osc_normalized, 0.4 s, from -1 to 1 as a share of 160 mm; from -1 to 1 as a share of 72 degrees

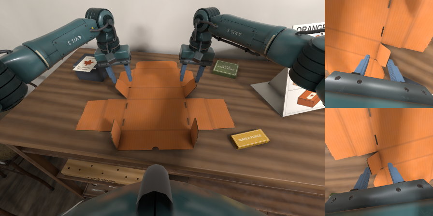R 606 -126 77, 0 11 -99, 3 99 11, 51. L 610 135 78, 2 -11 -99, 0 99 -11, 52. Base. Head -2 47. Camera 106 -3 446, 68 -2 -73, -3 -100 0

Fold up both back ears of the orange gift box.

[0.006, 0.256, 0.011, 0.195, -0.005, -0.006, 0.10, 0.000, -0.252, 0.012, -0.192, -0.001, 0.000, 0.08, 0.000, 0.000, 0.000, 0.000, 0.000]
